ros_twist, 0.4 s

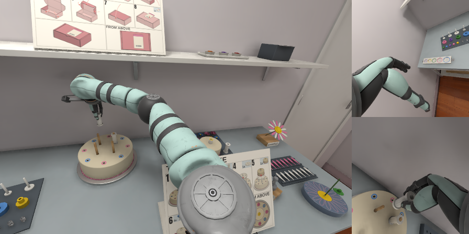R 640 -507 251, -1 0 -100, 54 -84 0, 12, tips 12 26 105, 20 49 106, 5 52 105. L 409 365 507, 0 0 -100, -100 0 0, 81, tips 13 10 103, 18 -89 104, 3 -90 105. Base. Head -66 27. Camera 78 -83 616, 32 -81 -48, -91 -41 8

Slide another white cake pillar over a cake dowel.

right_twist: {linear: {x: 0.012, y: 0.009, z: -0.031}, angular: {x: 0.00, y: 0.00, z: 0.03}}
right_gripper: {position: 0.000}
right_thumb: {thumb_x: 0.000, thumb_y: 0.000, thumb_z: 0.000}
right_index: {index_x: 0.000, index_y: 0.000, index_z: 0.000}
right_middle: {middle_x: 0.000, middle_y: 0.000, middle_z: 0.000}
left_twist: {linear: {x: -0.001, y: -0.001, z: 0.001}, angular: {x: 0.00, y: 0.00, z: 0.00}}
left_gripper: {position: 0.081}
left_thumb: {thumb_x: 0.000, thumb_y: 0.000, thumb_z: 0.000}
left_index: {index_x: 0.000, index_y: 0.000, index_z: 0.000}
left_middle: {middle_x: 0.000, middle_y: 0.000, middle_z: 0.000}
cmd_vel: {linear: {x: 0.000, y: 0.000}, angular: {z: 0.000}}
head: {pan: 0.00, tilt: 0.00}
